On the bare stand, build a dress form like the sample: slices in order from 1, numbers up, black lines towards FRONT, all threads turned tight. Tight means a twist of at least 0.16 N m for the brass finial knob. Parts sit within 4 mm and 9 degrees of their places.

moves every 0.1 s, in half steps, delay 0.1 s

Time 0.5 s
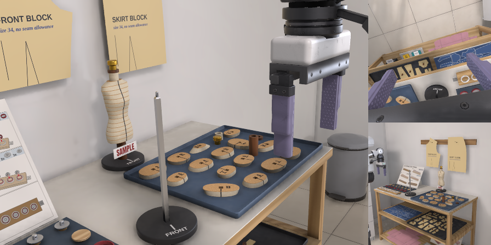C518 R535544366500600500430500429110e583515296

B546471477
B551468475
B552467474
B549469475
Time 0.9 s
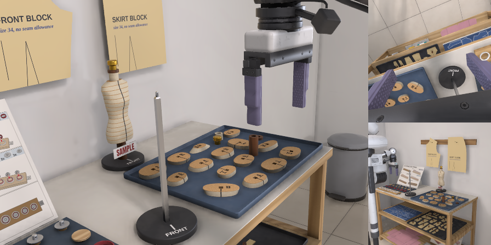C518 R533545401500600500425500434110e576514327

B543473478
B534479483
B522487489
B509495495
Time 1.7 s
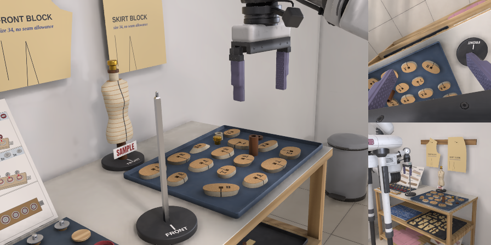C518 R534545425500600500422500438110e572514350

hold
hold
R502506512e500482504
R504512526498496500500e498460512
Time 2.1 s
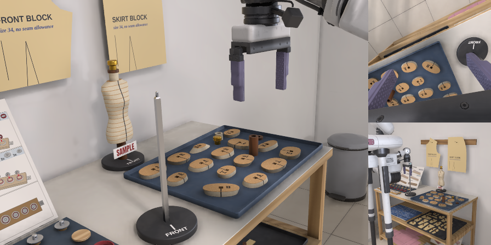C518 R534545426500600500422500438110e572513350

R508520548496488496500e492440524
R509528562494478494500e478444544
R509530564492470492500
R509528558490466490496
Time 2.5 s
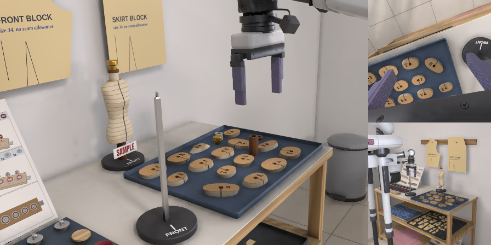C518 R535550438504600496431499427110e568503358

R509524552492464488500
R507522550492464488487
R507522550492464488500
R507524550494464488478
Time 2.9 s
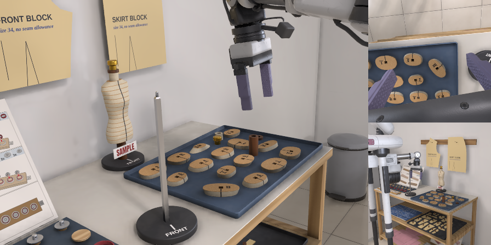C518 R537555449514599492452500412097e561502370

R507524550494464488500
R507524550496464486492
R507522550496466486500
R507524550498466486491
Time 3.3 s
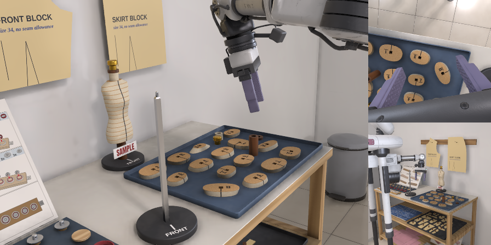C518 R539560459526596493477500403080e556505379

R507524550498464486500
R507524550498464484492
R507524550500464484500
R507524550502464486491
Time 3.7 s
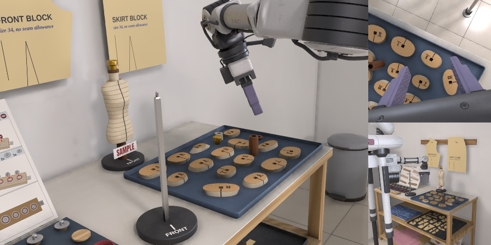C518 R540566470537593500503499400063e552509386

R508522548502464486500
R508522548502464486492
R507524550504464486500
R507526550506464486500
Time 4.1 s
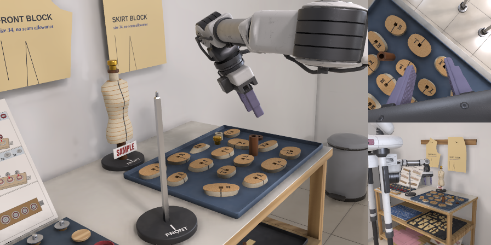C518 R542571480545588513529499404046e550515390

R507524550506464486500
R506524548506464486500
R506526548508464488500e498524500
R508526548508464488497
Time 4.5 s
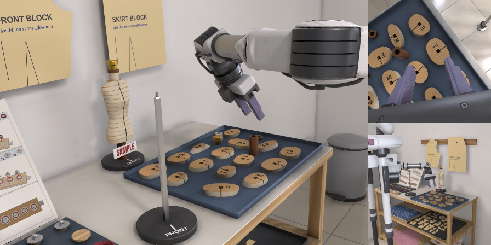C518 R543576490548583529552500415046e550521390

R508524548510464488497
R506526548510462488497
R505528550510462490500
R507528552510464490500
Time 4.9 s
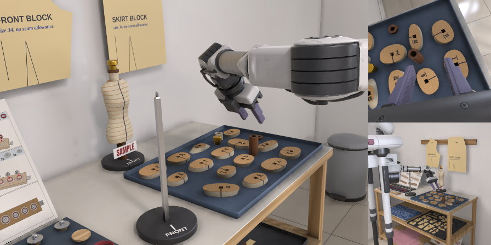C518 R544581501544576547573500432043e550527389

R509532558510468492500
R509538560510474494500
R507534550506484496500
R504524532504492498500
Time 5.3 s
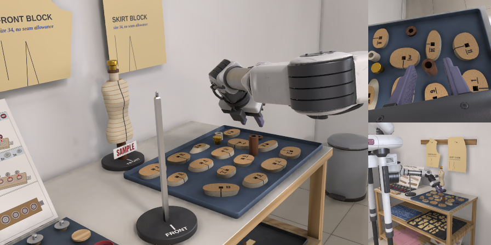C518 R546588512538571559584499446043e549533392

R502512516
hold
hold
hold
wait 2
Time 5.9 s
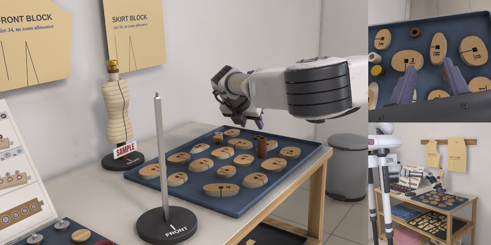C518 R547590514537570560585500447043e549534394

R500500498
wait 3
R508504496
R518508490
R528516484
R532524482
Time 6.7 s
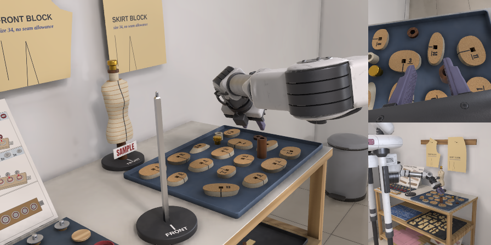C518 R549591513537570560585500447043e550534391

R524534486498500502500
R510538494
R502536498
R500528500500500498480
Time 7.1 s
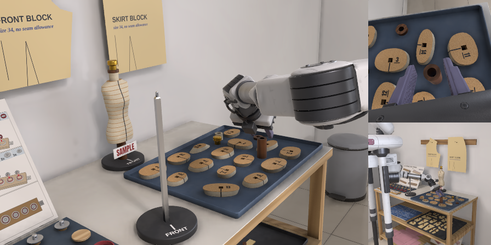C518 R553598511537571560585500447043e550537390

R500520500
R500512500500500500500
hold
hold
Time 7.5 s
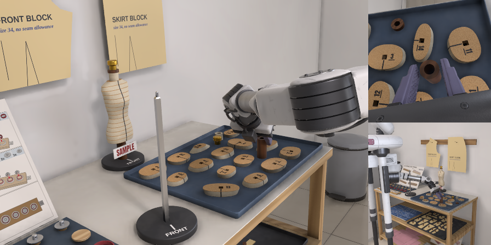C518 R553602511537571560585500447027e551539390

hold
R500502500500500500495
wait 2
R500490500
R498474498
R492450486500498500500
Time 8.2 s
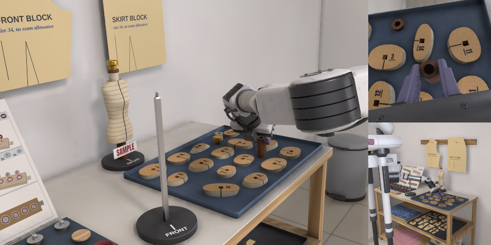C518 R553599511537571560585500447027e550537390

R484432472500496500500
R472424454500492500500
R463426438500486500500
R455430430500478500500e527450422
